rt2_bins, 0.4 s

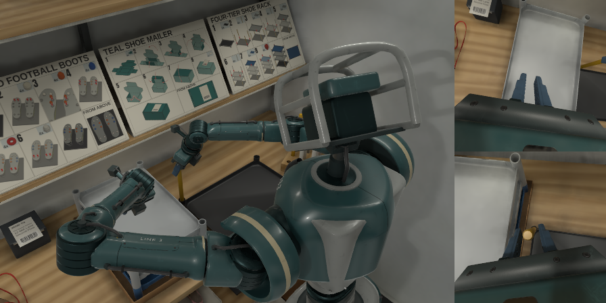R 651 -30 200, 42 14 -90, 32 -95 0, 34. L 543 230 260, 54 -4 -84, -7 -100 0, 18. Base. Camera -310 601 1127, 60 -53 -60, -67 -74 -1

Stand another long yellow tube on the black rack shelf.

0 105 104 178 127 128 124 176 128 128 128 128 128 128 214 128 128 128
